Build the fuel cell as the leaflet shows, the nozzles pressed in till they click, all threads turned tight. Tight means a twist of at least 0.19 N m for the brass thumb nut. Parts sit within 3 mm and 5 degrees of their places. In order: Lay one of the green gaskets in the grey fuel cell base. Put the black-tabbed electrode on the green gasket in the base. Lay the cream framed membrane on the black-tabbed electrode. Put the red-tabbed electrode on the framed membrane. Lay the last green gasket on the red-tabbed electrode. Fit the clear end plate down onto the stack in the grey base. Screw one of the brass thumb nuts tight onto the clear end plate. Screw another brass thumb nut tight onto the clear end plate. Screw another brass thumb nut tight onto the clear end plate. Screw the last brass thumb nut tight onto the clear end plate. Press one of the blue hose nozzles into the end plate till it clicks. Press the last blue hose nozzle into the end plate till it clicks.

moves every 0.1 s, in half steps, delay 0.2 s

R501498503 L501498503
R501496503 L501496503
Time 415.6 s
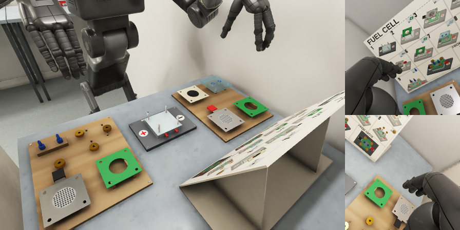C540 R443546352500600500565500424096t515488623i521606624m504606625r487607622l472604602e357535375 L546542385500600500435500576096t515512623i521394624m504394625r487393622l472396602e530542465

Re505508496 Le500502496
Re508516493 Le502508492
Re512522491 Le503512490
Re512522491 L500496504e503510490
R500496504e511518492 L500498504e502510492
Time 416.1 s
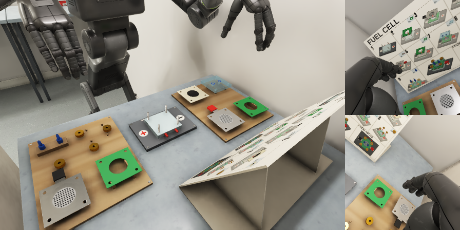C540 R443546352500600500565500424096t515488623i521606624m504606625r487607622l472604602e358536375 L546542384500600500435500576096t515512623i521394624m504394625r487393622l472396602e530543465

R500498504
hold
L500496500
hold
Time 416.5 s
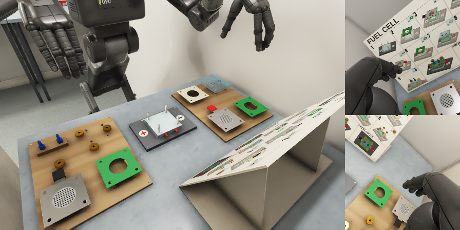C540 R443546353500600500565500424096t515488623i521606624m504606625r487607622l472604602e360539373 L546543385500600500435500576096t515512623i521394624m504394625r487393622l472396602e530545463

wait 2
R505500498
R514504491499504497500
R526510485500508496500e528522495
R541518474501510494500e544536494
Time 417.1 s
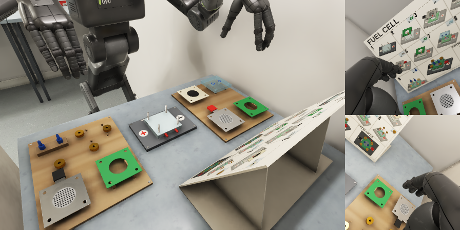C540 R443546352500600500565500424096t515488623i521606624m504606625r487607622l472604602e360539373 L546542385500600500435500576096t515512623i521394624m504394625r487393622l472396602e530544463

R554526468502512492500e559544496
R502500492500500500500 B500500500
hold
hold
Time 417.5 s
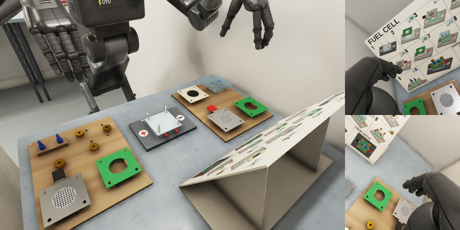C540 R445547352502600500563499422096t515488623i521606624m504606625r487607622l472604602e363542373 L546542386500600500435500576096t515512623i521394624m504394625r487393622l472396602e530544463

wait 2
R503502495
R508510498
R520528501499498502500e519526503
R538552509499494502500e536554508
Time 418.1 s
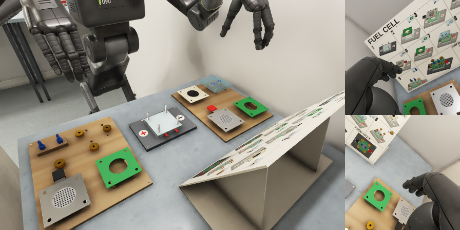C540 R445547351502600500563499422096t515488623i521606624m504606625r487607622l472604602e363542373 L546542386500600500435500576096t515512623i521394624m504394625r487393622l472396602e530544463

R551572516498494504500e551570514
R557582533498496504500e559586525
R557586549497496501500e562598541
R554588559e563604557
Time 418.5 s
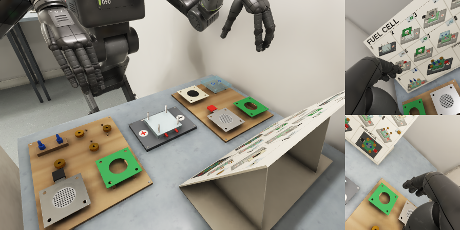C540 R452557352500600500565499424096t515488623i521606624m504606625r487607622l472604602e369550374 L546543384500600501435500576096t515512623i521394624m504394625r487393622l472396602e530545463

R547582560500500500500e555596566
R540572556e549582570
R530558550502504501500e540566565
R519542540e527550551
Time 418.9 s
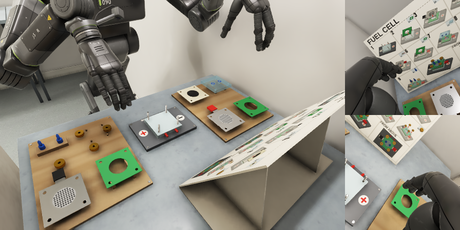C540 R462574362500600499566499425096t515488623i521606624m504606625r487607622l472604602e381570384 L546542385500600500435500576096t515512623i521394624m504394625r487393622l472396602e530545463

R510522524e515528531
R503506511
hold
L499498502
